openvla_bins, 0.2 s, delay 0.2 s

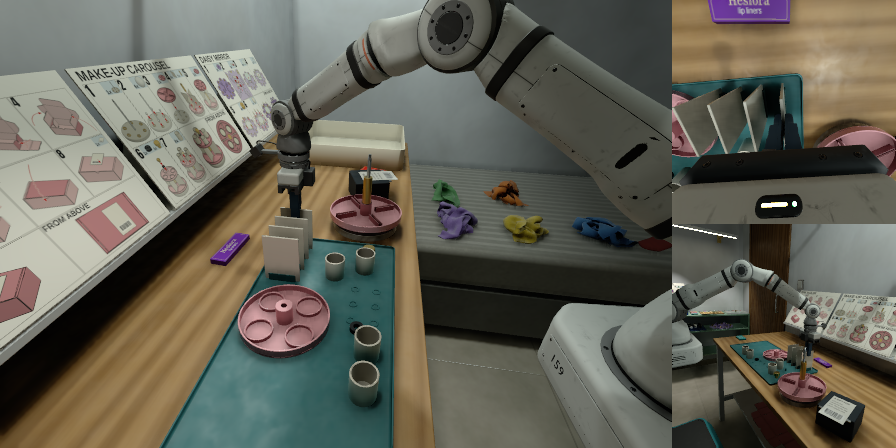R -96 -27 807, -2 87 50, 15 -49 86, 3. Camera 483, 2 -87 -50

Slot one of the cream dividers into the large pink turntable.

138 116 120 128 126 127 0
